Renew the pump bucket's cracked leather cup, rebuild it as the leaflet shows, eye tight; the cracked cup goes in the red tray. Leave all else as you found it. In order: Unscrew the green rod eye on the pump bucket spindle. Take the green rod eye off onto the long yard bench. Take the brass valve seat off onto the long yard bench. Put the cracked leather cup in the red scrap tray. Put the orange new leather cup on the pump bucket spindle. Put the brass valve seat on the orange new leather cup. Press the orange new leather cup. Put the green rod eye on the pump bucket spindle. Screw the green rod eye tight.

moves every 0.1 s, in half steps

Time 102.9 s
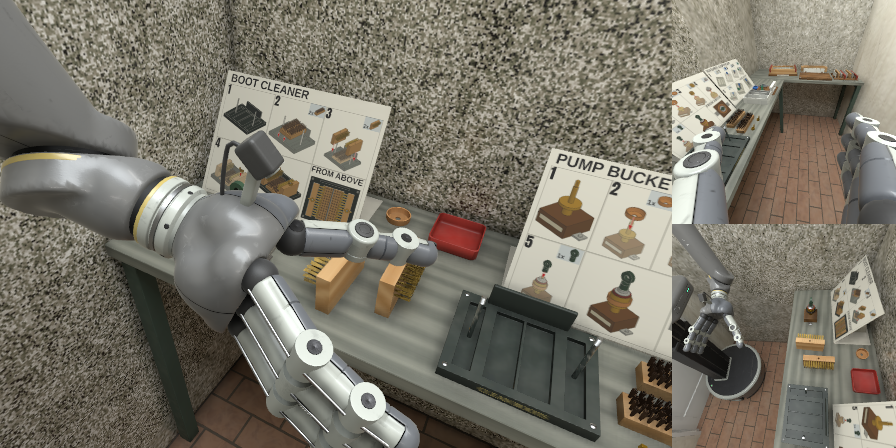C537 R514563304592529472469506405152t500408676i530590678m500590678r470590678e423452295

hold
Ri500503499r500503499
Ri500513494r500513494
Ri500520490r500520490
Ri500527483r500527483
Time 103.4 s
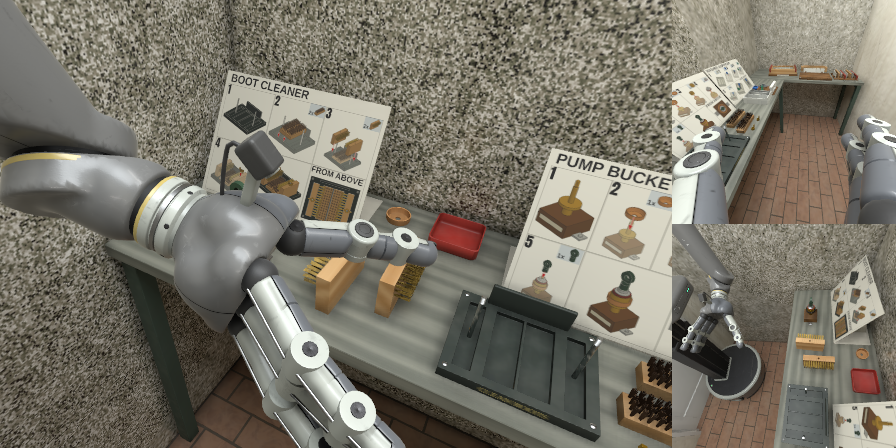C537 R514563304592529472469506405152t500408676i530606671m500590678r470606671e423452295

Ri500521485r500521485
Ri500513490r500513490
Ri500507494r500507494
hold
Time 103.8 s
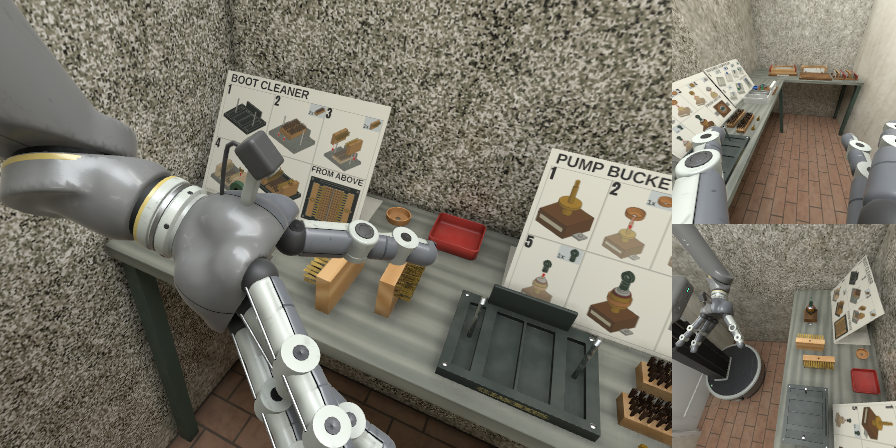C537 R514563304592529472469506405152t500407676i530624658m500590678r470624658e423452295

hold
Ri500502498r500502498 B505500496
B517500487
B531499476
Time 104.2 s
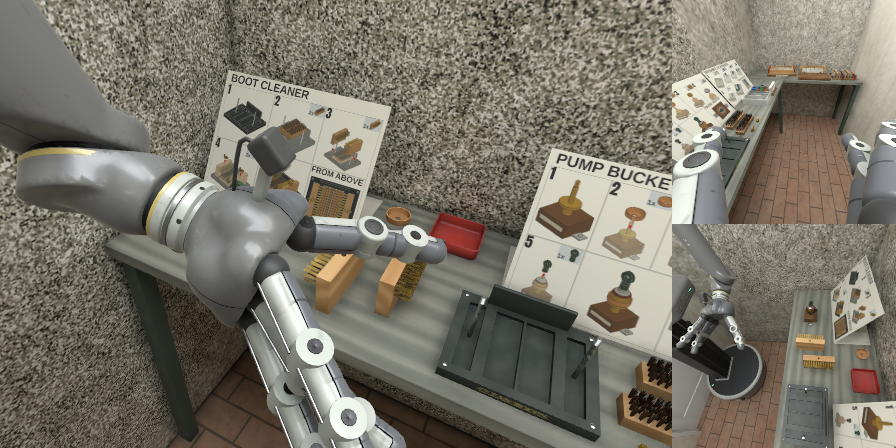C537 R517562305591529470467506406152t500407676i530623659m500590678r470623659e425452298

R505504507 B544499466
R505502503 B552498461
B554498458
B549498462
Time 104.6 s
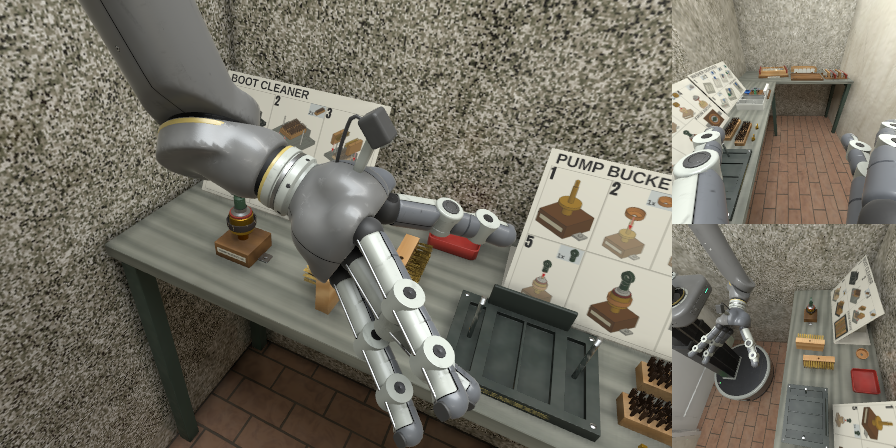C537 R535563315587529459456506411152t500407676i530623659m500590678r470623659e441452317

B541499469
B528499479
B513500490
hold
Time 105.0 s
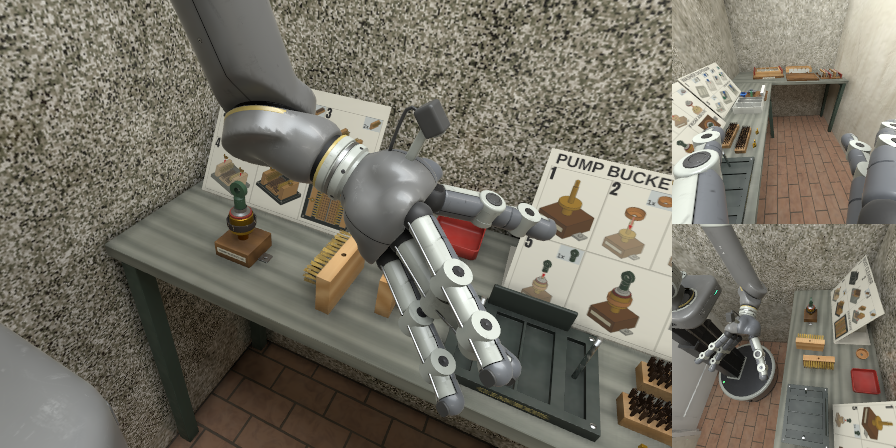C537 R543563318584529454451506413152t500407676i530623659m500590678r470623659e452452327

R494498496
R498500501
hold
hold
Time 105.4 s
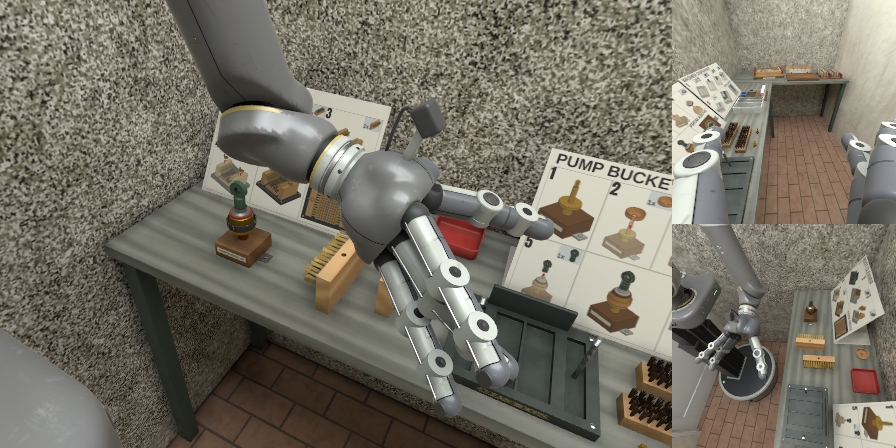C537 R542563318584529455451506413152t500407676i530623659m500590678r470623659e451452327

hold
hold
hold
hold
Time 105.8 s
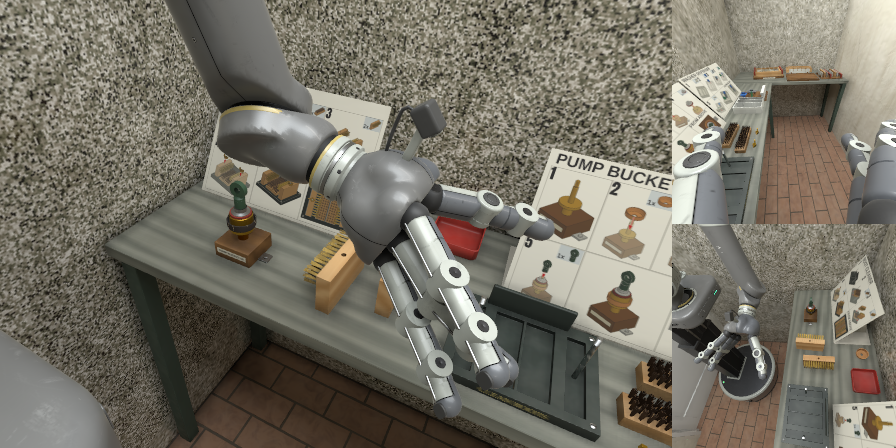C537 R542563318584529455451506413152t500407676i530623659m500590678r470623659e452452327

R500504500
R500512500e500512500
R500522500e499524498
R500530500e499532496
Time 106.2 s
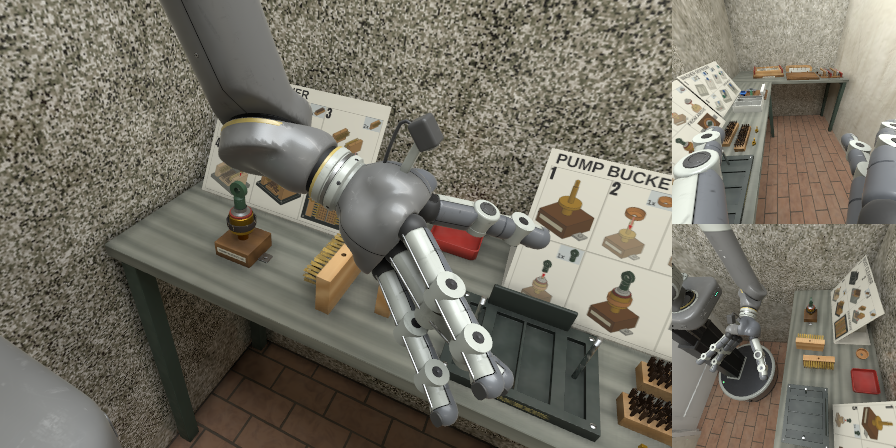C537 R542566318584529455451506413152t500407676i530623659m500590678r470623659e452455327

R500538500e500540500
R500548500e502546506
R500552500e503548509
R500546500e501544504
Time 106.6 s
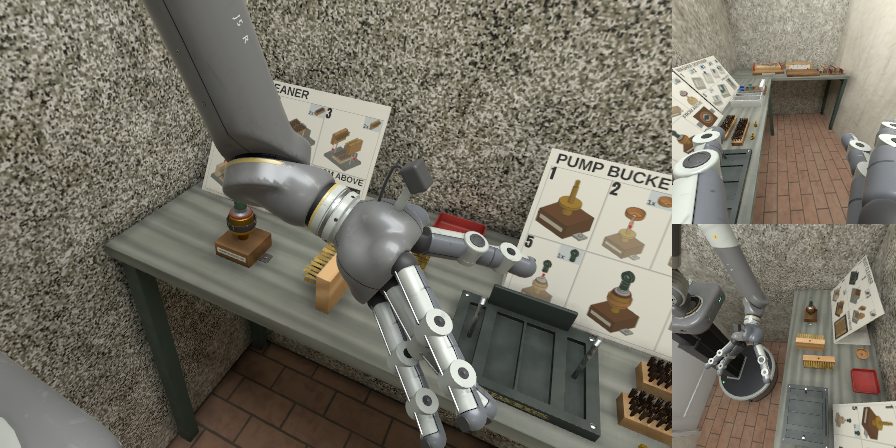C537 R542577318584529455451506413152t500407676i530623659m500590678r470623659e452465328

R500542500e500542500
R499540498e500540500
R500538500e499538498
R500540500e499540498
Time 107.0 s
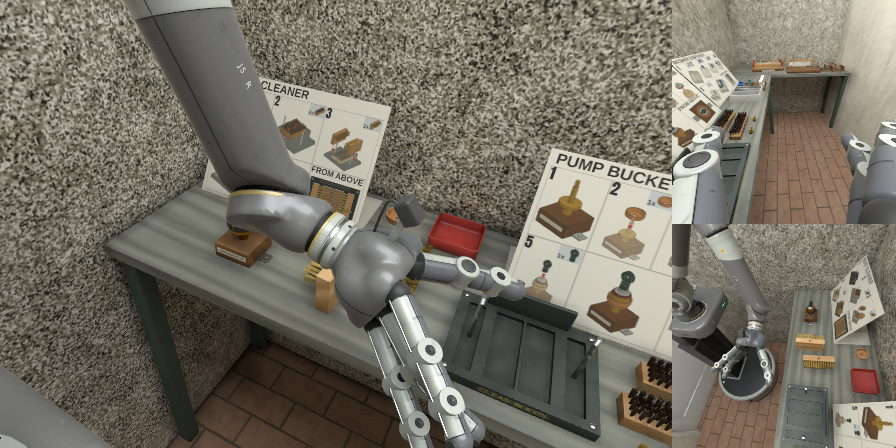C537 R542586318584529455451506413152t500407676i530623659m500590678r470623659e452474329

R500542500e500542500
R500538500e499540498
R500540500e499540498
R499542498e500542500
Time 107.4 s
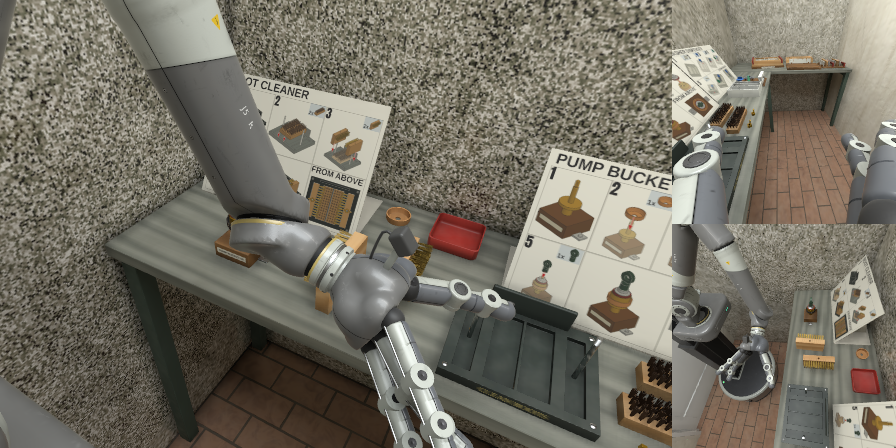C537 R542595318584529455451506413152t500407676i530623659m500590678r470623659e452483328

R500540500e500540500
R500540500e500540500
R500540500e500540500
R500538500e501538497
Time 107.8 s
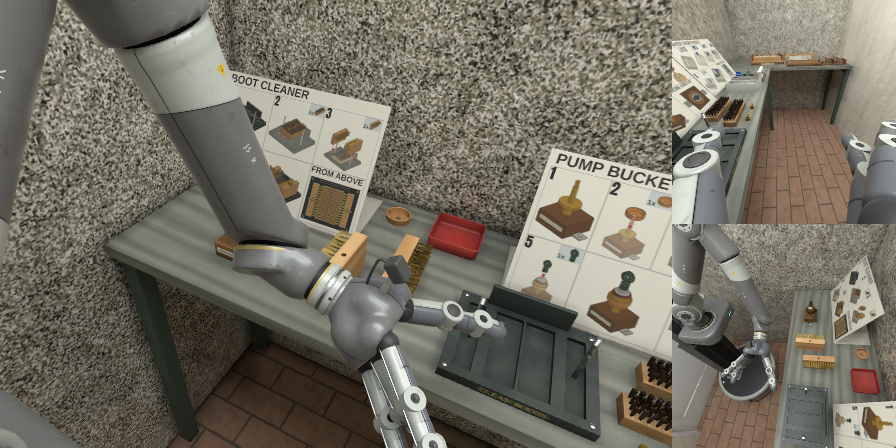C537 R542604318584529455451506413152t500407676i530623659m500590678r470623659e452492329

R500540500e500540500
R500540500e499540498
R500540500e499540498
R500538500e499540498
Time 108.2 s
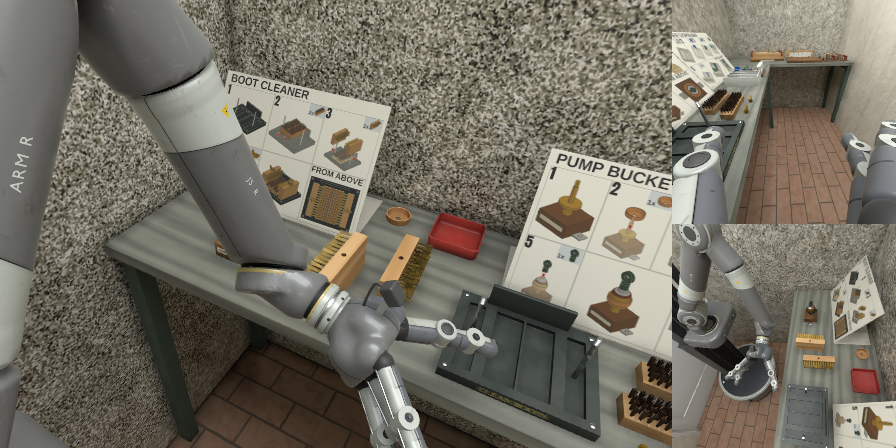C537 R542613318584529455451506413152t500407676i530623659m500590678r470623659e452501328

R500540500e500540500
R500540500e499540498
R502534499e499536492
R500524500e498528488
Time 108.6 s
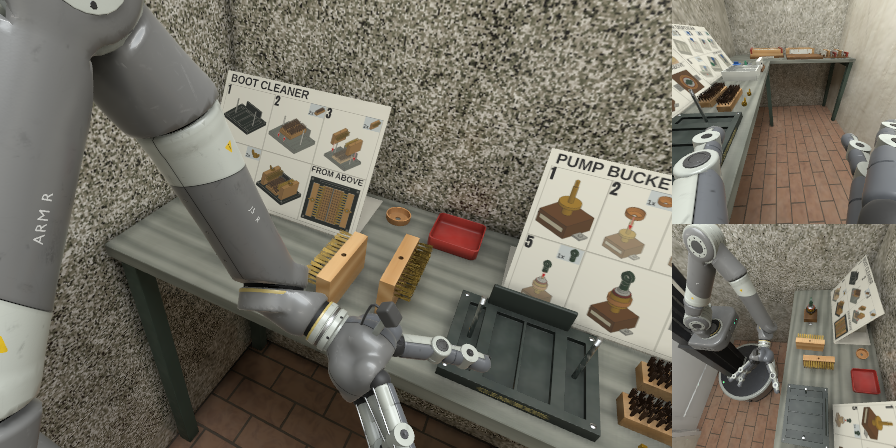C537 R542621318584529455451506413152t500407676i530623659m500590678r470623659e452510328

R500516500e498518494
hold
hold
hold
hold
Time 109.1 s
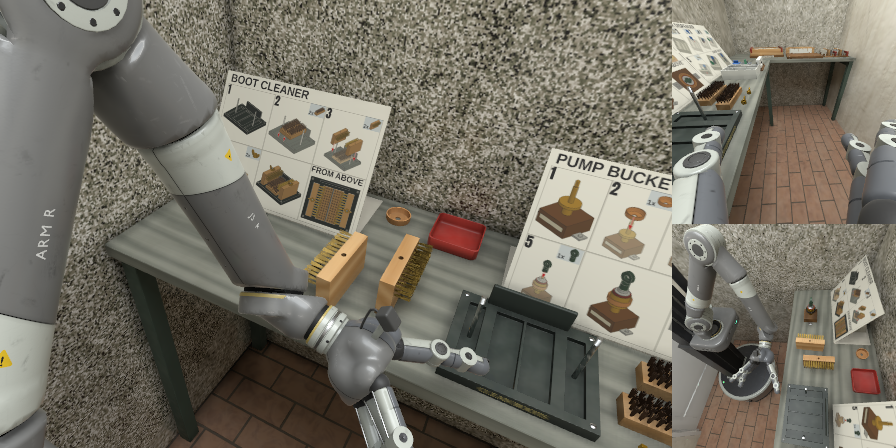C537 R542623318584529455451506413152t500407676i530623659m500590678r470623659e451512327

R492486509504506501500t500504500i500502498m500496500r500502498
R485470518510514499500t500512500m500488500
R478454528518520498500t500511500m500489500
R473442534520526497500t500510499m500490499
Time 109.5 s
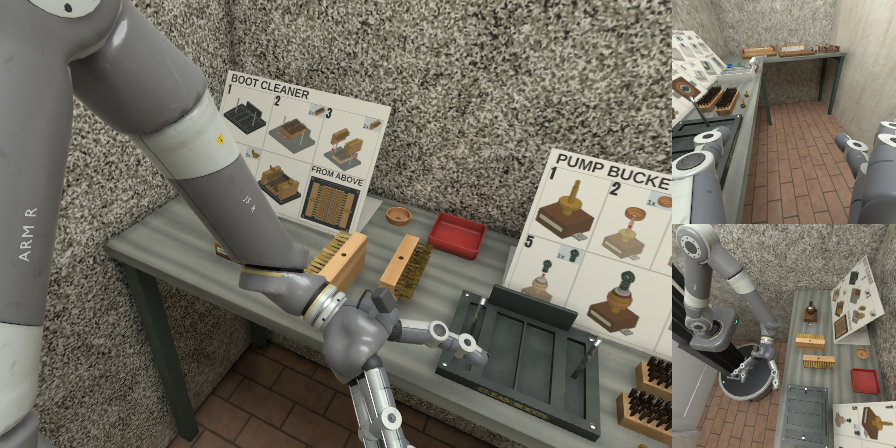C537 R539617322580532450444513419138t500417677i530622660m500579679r470622660e450508322

R470436537522530497500t500508499m500490499
R469436540523530499500t500507500m500489500
R469436540523530499500t500506500m500488500
R470436537522530497500t500507500m500488500
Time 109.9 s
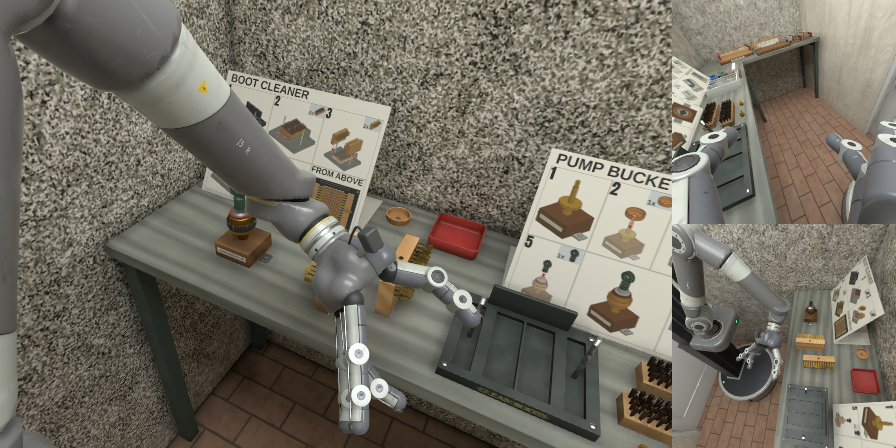C537 R532602330568542440428527436117t500426676i530622660m500566678r470622660e447503313

R470436537522530497500t500507500m500488500
R469436540522530497500t500508499m500488500
R466438543522530497500t500508499m500488500
R465444546522530497500t500509500m500488500
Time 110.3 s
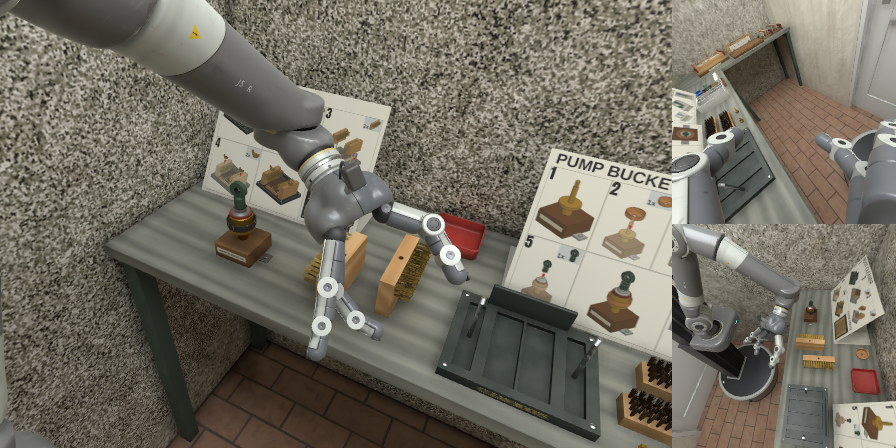C537 R524589339555552434416537460093t500435676i530622660m500551678r470622660e446501310

R463456546522530497500t500509500m500488500
R461468549522530497500t500510500m500488500
R460478549520530497500t500510500m500495500
R458486550520530497500t500510500m500495500
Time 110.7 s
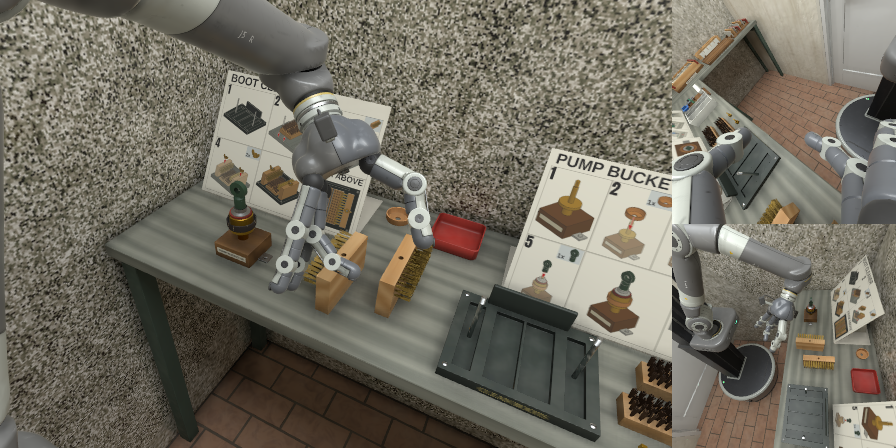C537 R515581350541563434411543486069t500445676i530622660m500538678r470622660e446503313

R455494553522530497500t500512500
R452498558522530497500t500512500m500498500
R450500559523528499500t500507500
R450500559523528499500t500505499i500502498m500490498r500502498
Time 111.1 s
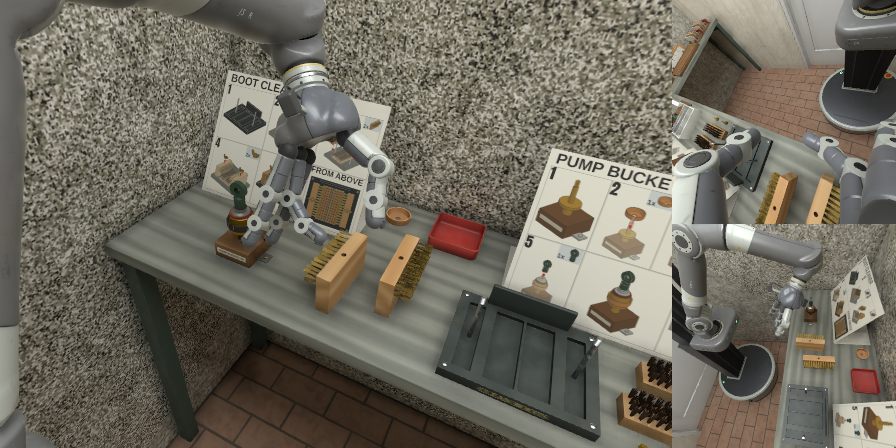C537 R504580363528573438412545514055t500457676i530622660m500536678r470622660e445505318

R449498557525530498500t500503500i500503497m500499500r500503497
R450498559525530498500t500505499i500503497m500495499r500503497
R450500559523528499500t500503500i500505496m500505501r500505496
R450500559523530499500
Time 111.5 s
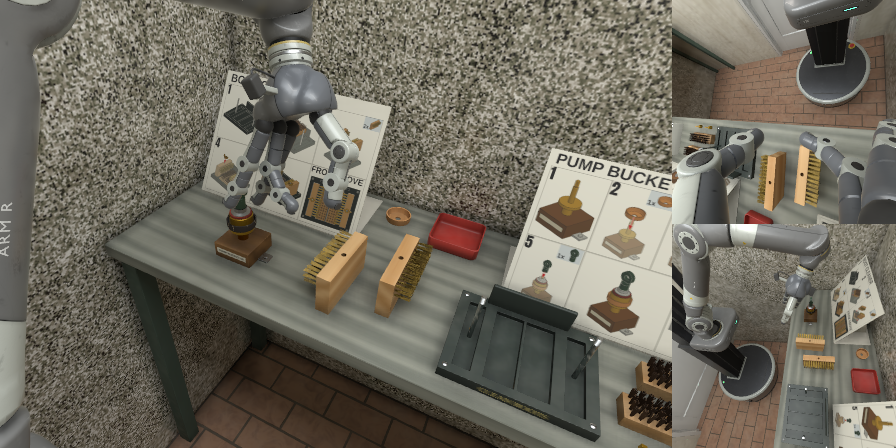C537 R492580376516583447419542540047t500461675i530622660m500531677r470622660e445508322

R449500557525530498500i500503497r500503497
R449500557525528498500
R449500557525528498500
R448500560523530499500
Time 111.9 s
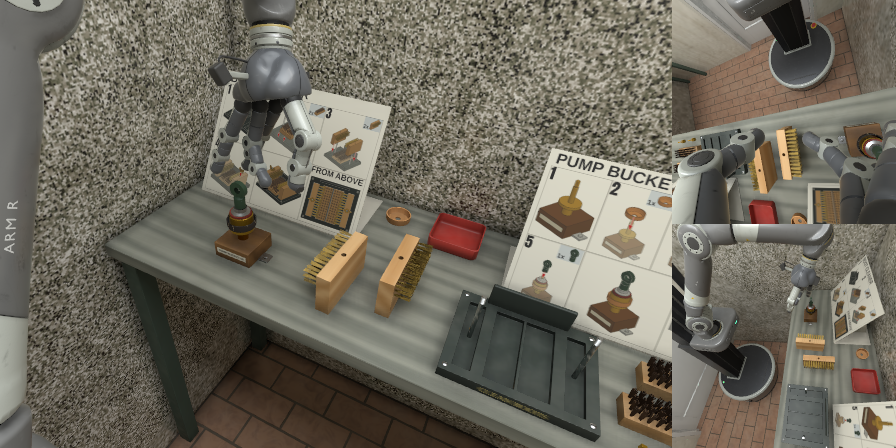C537 R480580389507591460431534564050t500462675i530624657m500535678r470624657e444509323

R448500558523530499500
R451500556525528498500
R455502549527528497500
R463504542525528498500
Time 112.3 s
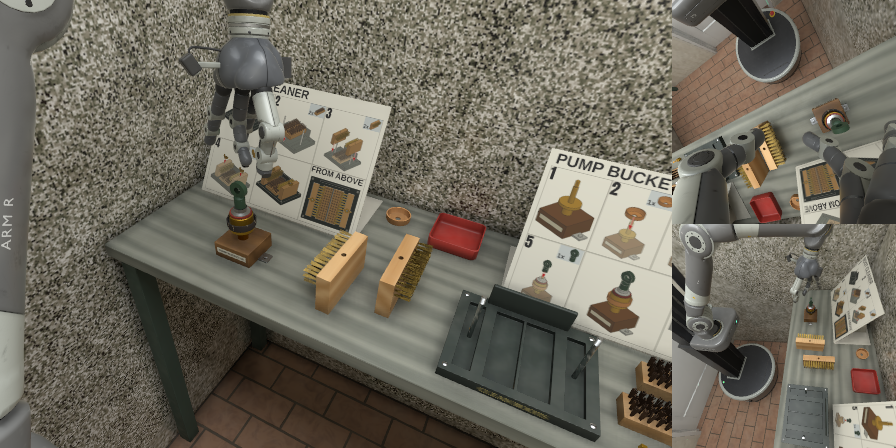C537 R469580402502597475448522582050t500462675i530624657m500536678r470624657e441509324

R467510539523528499500
R465518539521524499500
R460532543520524497500e476496491
R460542545522524497500e475498494
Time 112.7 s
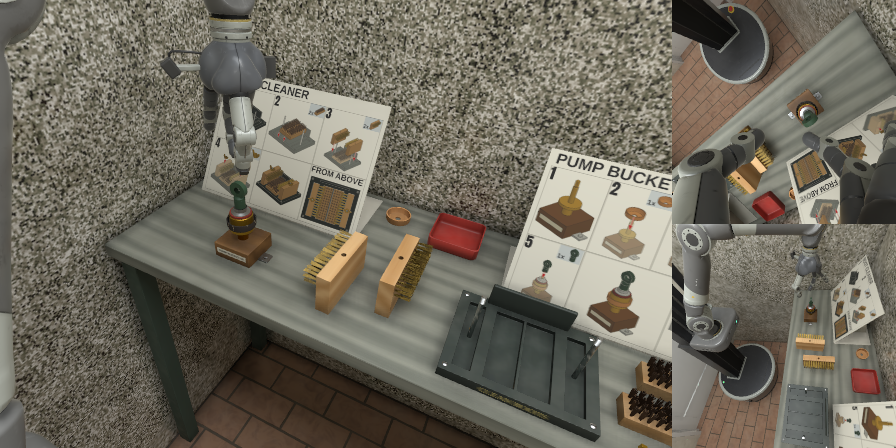C537 R461584411500600490465509593050t500462675i530624657m500536678r470625657e438508322

R469540534518518498500e483498493
R485528518513512500500e491496492
R496516508508508499500
R499506503
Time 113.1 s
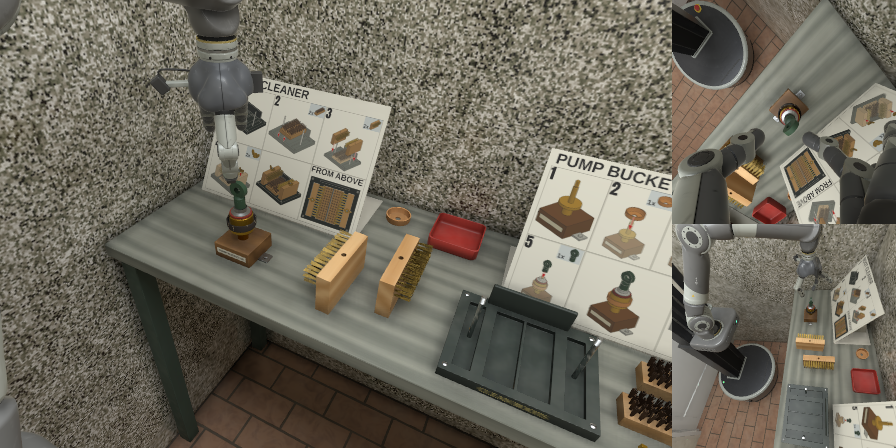C537 R456590416500600499476501597050t500462675i530624657m500536678r470625657e435508321

hold
hold
hold
R505514509500506500500t500501500m500497499
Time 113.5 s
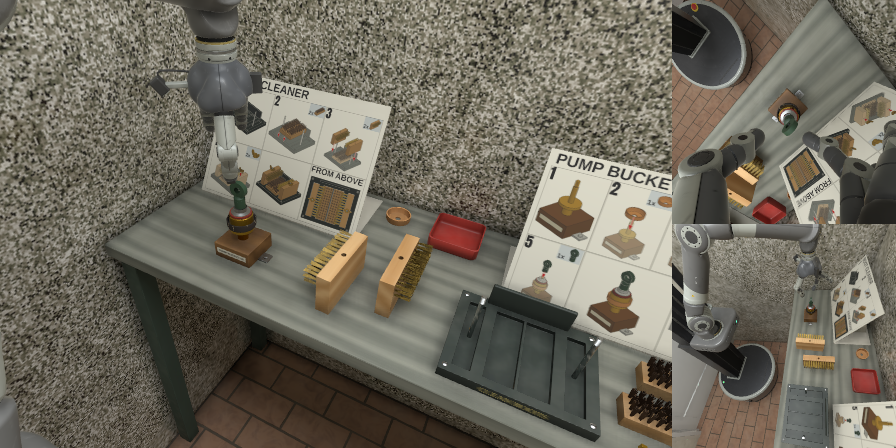C537 R456591417500600500476500597050t500462675i530624657m500536678r470625657e435507321

R508528518500512500500t500509499i500496504m500486497r500496504
R509540520500512500500t500502500i500500501m500496499r500500501
R507548515500510500500t500510498i500496503m500486497r500496503
R504550507t500499501i500501498m500505502r500501498
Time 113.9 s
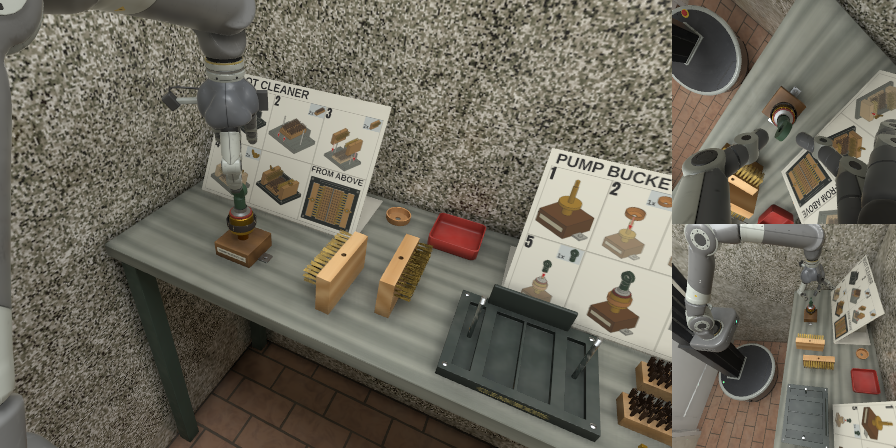C537 R458600420500600499485501599032t500469675i530620661m500524676r470620661e435511326

R503552501t500502501m500501502
R500548500t500503501m500499502
R502540499m500496500
R502530499t500505500m500495500
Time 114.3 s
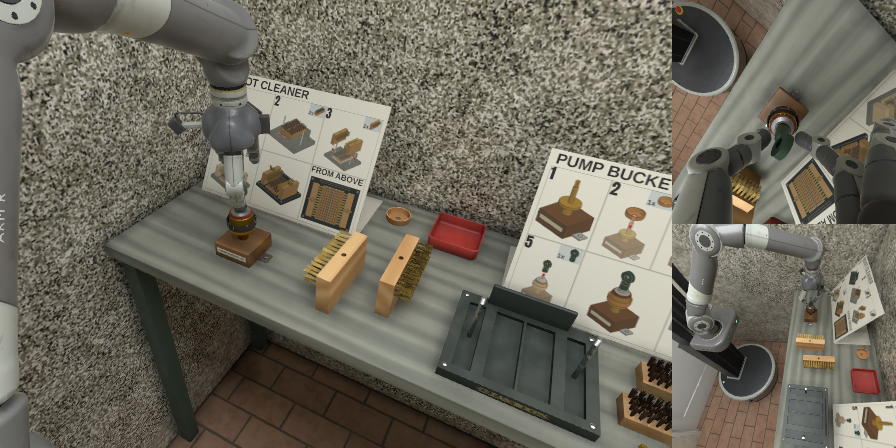C537 R458610421500600499485501599030t500471676i530619662m500524678r470619662e435513329

R500518500t500505500m500495500
R499508498t500505500
Rt500505500m500495500
Rt500505500m500495500
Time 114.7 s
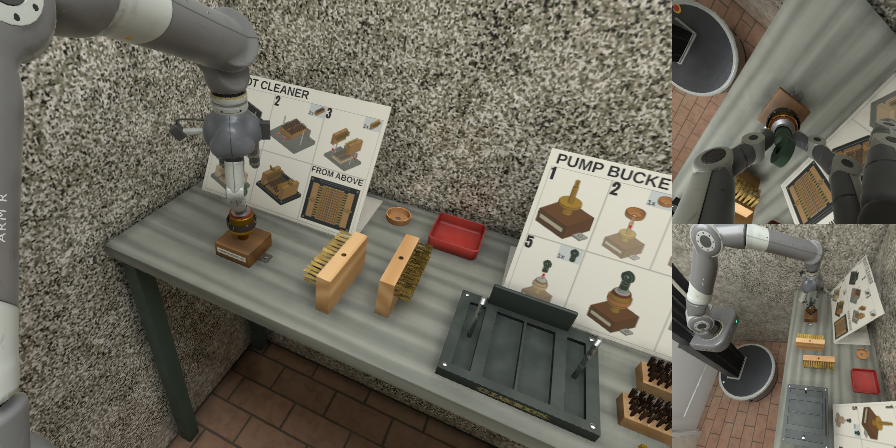C537 R458612420500600500485500599020t500476676i530619662m500519678r470619662e435513329

Rt500499500m500495500
Rt500504498m500493497
Rt500514495i500502498m500479491r500502498
R500500500t500523490i500499501m500468483r500499501
R500498500500498500500t500525489i500495504m500465481r500495504
R500498500500488500500t500525489i500494504m500464481r500494504
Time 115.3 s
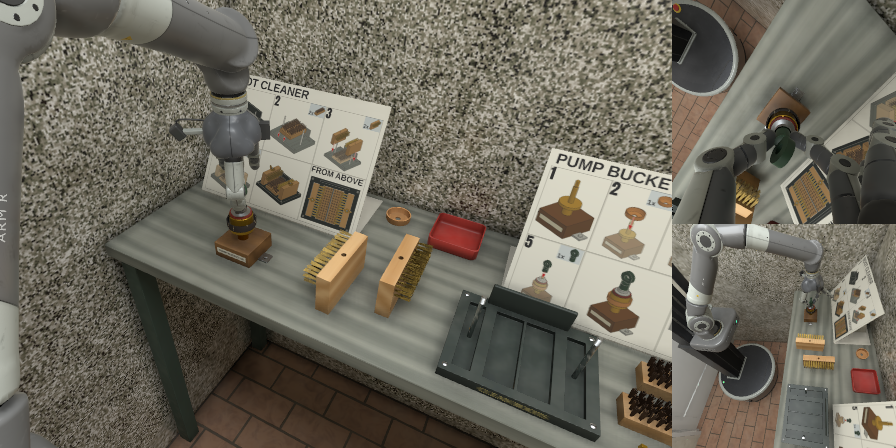C537 R458612420500600500484500599015t500478675i530616665m500516677r470616665e435513329

R500498500500454500500i500494504r500494504
R498498501500420500500i500494504m500465481r500494504
R497498499500402500500i500492505r500492505
R497498499500396500500e520494496
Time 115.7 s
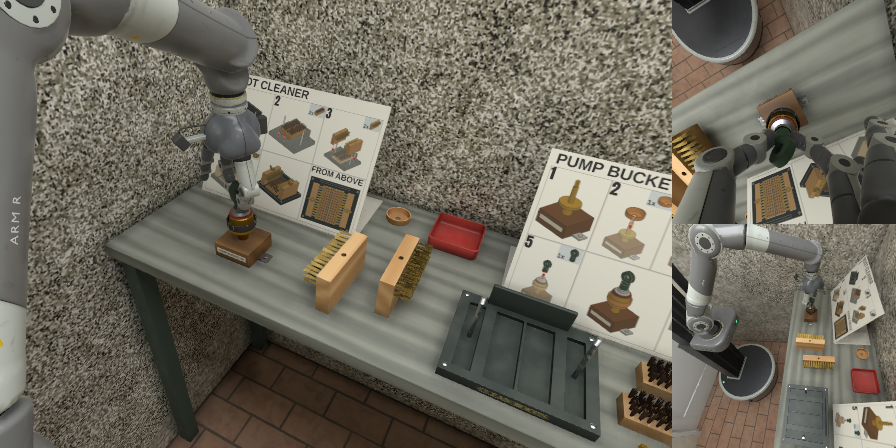C537 R458612420500600500436500577015t500478675i530607670m500516677r470607670e439512328

R497498499500394500500
R497498499500402500500i500496502r500496502
R497498499500440500500
R498498501500480500500
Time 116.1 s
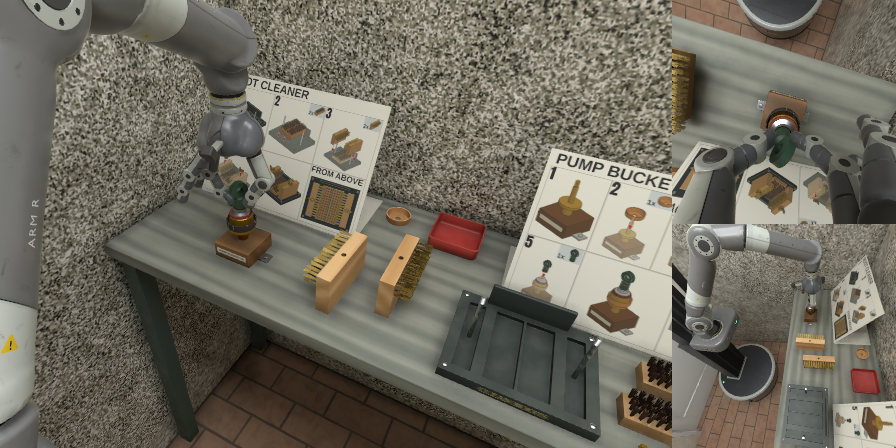C537 R458612420500600500402500521015t500478675i530601674m500516677r470601674e443511327

Ri500497501r500497501
hold
Rt500519492m500473487
Rt500507498i500501500m500490497r500501500
Rt500499500i500502499m500501500r500502499
Rt500498500m500502500
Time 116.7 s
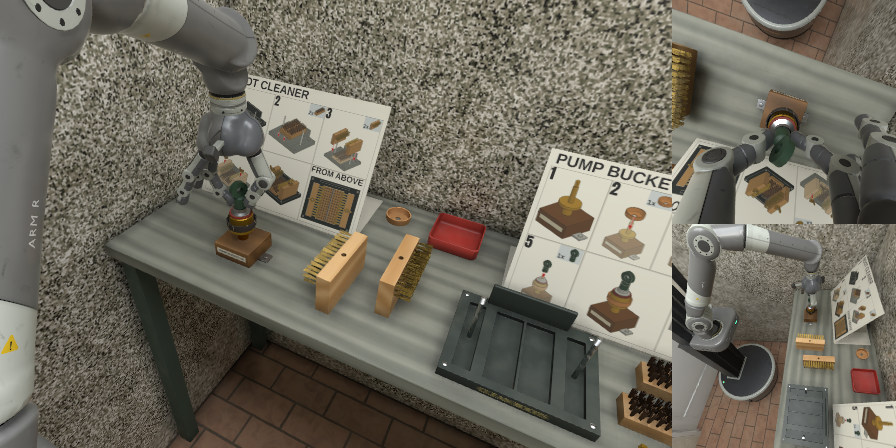C537 R457612420500600500402500519018t500476676i530600674m500517678r470600674e443511327

Rt500497500m500503500
Rt500497500m500504500
Rt500491500i500512493m500511500r500512493
Rt500490499i500518489m500510500r500518489
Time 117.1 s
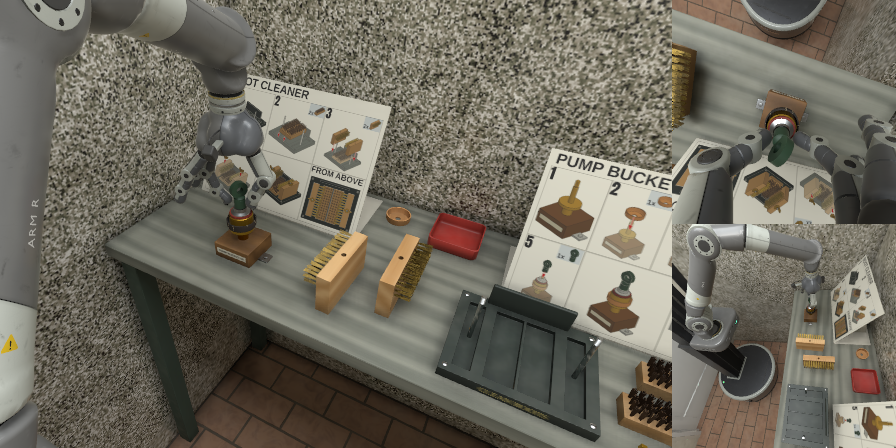C537 R457612420500600500402500520032t500470676i530607670m500525678r470607670e443511327

Rt500495500i500517488m500508500r500517488
Rt500499500i500512491r500512491
R500498500499500498500i500505496r500505496
R500490500497500491500t500501500
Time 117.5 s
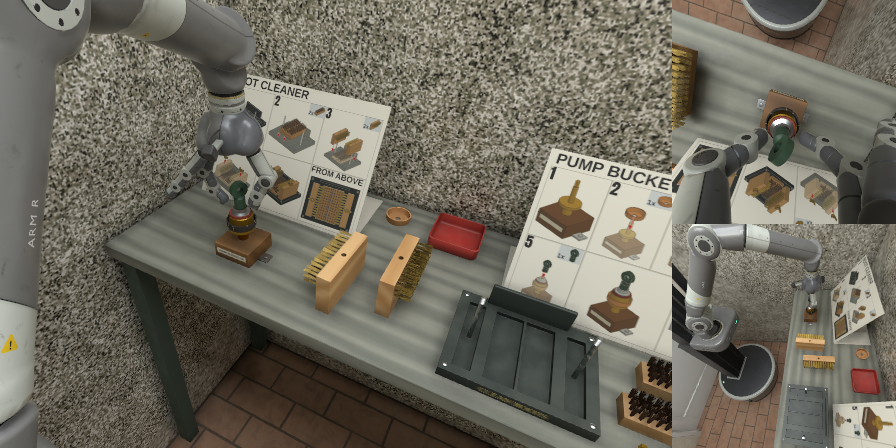C537 R457611420502600500402502520040t500467676i530621660m500530678r470621660e443511327

R496482499496500482500i500504496r500504496
R488478502497500478500i500503497r500503497
R485478507495502479500
R484486528496512487500
